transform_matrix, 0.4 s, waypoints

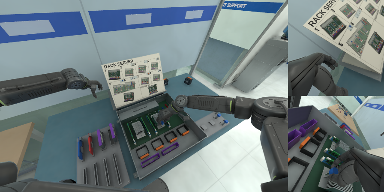R 450 -88 71, 1 0 -100, -28 96 0, 10, tips 12 28 104, 20 52 105, 1 49 104, -8 28 56, -17 33 45. L 546 330 216, 0 0 -100, -100 -1 0, 58, tips 13 -4 105, 20 -75 105, 6 -74 105, -8 -34 56, -18 -33 50. Base. Camera 135 7 638, 69 6 -72, 8 -100 0
right matrix: -0.961 -0.278 0.007 0.450 -0.278 0.961 0.001 -0.088 -0.007 -0.001 -1.000 0.071; gripper: 0.010; thumb: 0.012 0.028 0.104; index: 0.020 0.052 0.105; middle: 0.001 0.049 0.104; ring: -0.008 0.028 0.056; little: -0.017 0.033 0.045
left matrix: 0.005 -1.000 0.004 0.546 -1.000 -0.005 -0.002 0.330 0.002 -0.004 -1.000 0.216; gripper: 0.058; thumb: 0.013 -0.004 0.105; index: 0.020 -0.075 0.105; middle: 0.006 -0.074 0.105; ring: -0.008 -0.034 0.056; little: -0.018 -0.033 0.050
base: 0.000 0.000 0.000

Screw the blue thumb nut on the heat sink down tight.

right matrix: -0.961 -0.278 0.006 0.449 -0.278 0.961 0.000 -0.087 -0.006 -0.002 -1.000 0.072; gripper: 0.000; thumb: 0.017 0.064 0.084; index: 0.018 0.037 0.099; middle: 0.006 0.041 0.100; ring: -0.008 0.027 0.056
left matrix: 0.005 -1.000 0.004 0.546 -1.000 -0.005 -0.003 0.331 0.003 -0.004 -1.000 0.216
